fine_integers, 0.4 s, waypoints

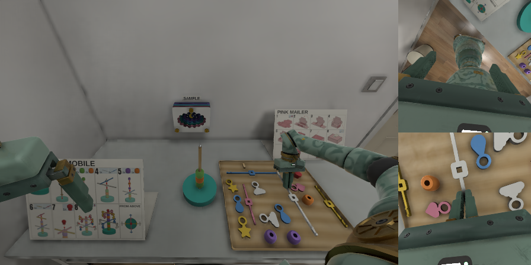R 295 -568 66, -38 17 -91, 42 91 0, 6. L 325 123 398, 0 0 -100, 0 -100 0, 110. Base. Head -27 34. Camera 136 -41 616, 73 -38 -57, -46 -89 0
29498,-56832,6611,-5874,-26523,-1256,558,32512,12332,39838,-31381,-10,60,11000,0,0,0,-4783,6004

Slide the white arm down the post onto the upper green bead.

33001,-49664,11891,92,-27081,-13,33,32547,12360,39824,-31386,-10,62,11000,6,2,5,-4780,6008
